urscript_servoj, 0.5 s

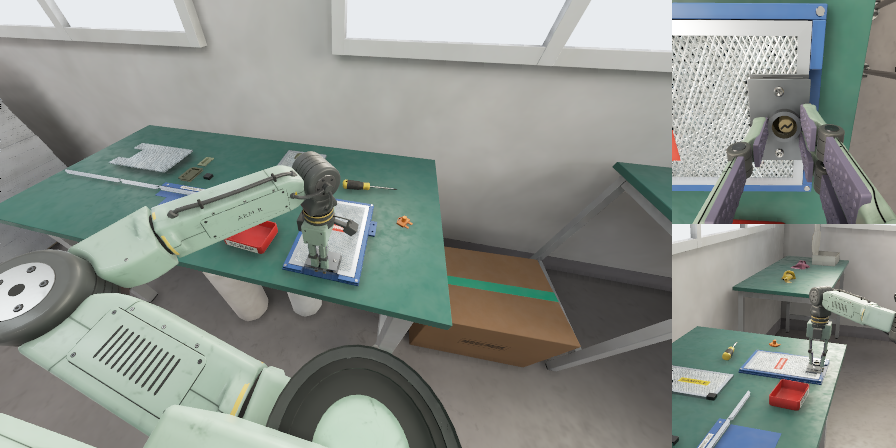R joints -89 99 81 131 -103 -91 -133, 555 131 49, 0 0 -100, -100 1 0, 29. Torso joints 561. Base. Head 13 47. Camera 234 18 530, 67 16 -73, 23 -97 0
servoj([-1.5467, 1.7308, 1.4104, 2.2892, -1.7974, -1.5840, -2.3185])
rq_move(193)
set_torso([0.561])
set_base([0.000, 0.000, 0.0000])
set_head([0.2313, 0.8181])

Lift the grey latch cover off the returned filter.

servoj([-1.5293, 1.7505, 1.3670, 2.2562, -1.8395, -1.6116, -2.3126])
rq_move(213)
set_base([0.000, 0.000, -0.0001])
